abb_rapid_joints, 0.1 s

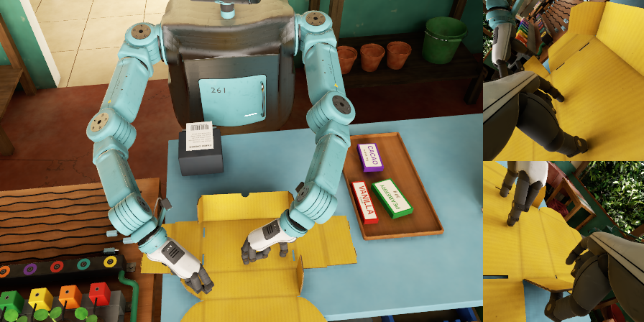R joints 86 18 -62 45 87 -54 -34, 722 -123 895, 11 13 -99, 65 74 17, 29, tips 16 17 107, 16 77 108, 6 43 74. L joints 89 3 -60 31 91 -74 -63, 654 42 876, 1 0 -100, -14 99 0, 50, tips 16 -2 124, 16 -91 125, 6 -43 74. Torso joints 226. Base. Camera 1199 -13 1796, -68 2 -73, 7 100 -4
T_ROB_R: MoveAbsJ [85.7,18.5,-61.7,44.9,87.3,-54.1,-34.3], vmax, fine, tool0;
T_ROB_R: g_MoveTo 28.7;
T_ROB_R: Set_thumb [15.9,16.6,106.8];
T_ROB_R: Set_index [16.3,77.1,107.6];
T_ROB_R: Set_middle [6.3,43.5,74.1];
T_ROB_L: MoveAbsJ [88.5,3.5,-59.6,30.6,90.6,-74.2,-63.1], vmax, fine, tool0;
T_ROB_L: g_MoveTo 49.6;
T_ROB_L: Set_thumb [15.6,-2.5,124.2];
T_ROB_L: Set_index [15.5,-90.8,125.4];
T_ROB_L: Set_middle [6.1,-43.2,74.5];
Set_torso [225.9];
Set_base [0.0,0.0,0.0];

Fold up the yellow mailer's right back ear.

T_ROB_R: MoveAbsJ [85.9,18.0,-63.5,49.2,86.0,-48.9,-28.1], vmax, fine, tool0;
T_ROB_R: g_MoveTo 27.9;
T_ROB_R: Set_thumb [16.2,16.9,106.7];
T_ROB_R: Set_index [16.3,77.2,107.6];
T_ROB_R: Set_middle [6.3,43.4,73.8];
T_ROB_L: MoveAbsJ [87.3,2.0,-59.5,26.6,90.7,-73.2,-66.5], vmax, fine, tool0;
T_ROB_L: g_MoveTo 34.4;
T_ROB_L: Set_thumb [14.6,-9.7,124.5];
T_ROB_L: Set_index [16.6,-90.3,126.0];
T_ROB_L: Set_middle [6.1,-43.2,74.6];
Set_torso [224.6];
Set_base [0.0,0.1,0.0];
